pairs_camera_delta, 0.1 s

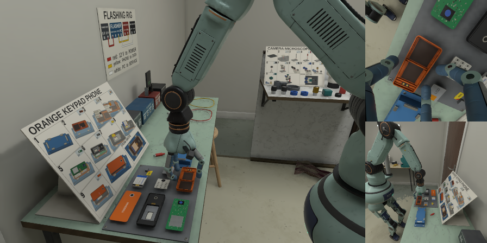R -8 160 755, 1 91 41, -98 -6 17, 59, tips 0 -58 147, 23 14 147, -23 13 147. Base. Camera 496, -1 -91 -41

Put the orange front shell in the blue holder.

position x=+0 y=+11 z=+9 rotation rx=+0.3 ry=-0.1 rz=+0.1 grip=+1 thumb thumb_x=+0 thumb_y=+1 thumb_z=+0 index index_x=+1 index_y=+0 index_z=+0 middle middle_x=-1 middle_y=+0 middle_z=+0 | base forward=+0 left=+0 turn_left=+0.0
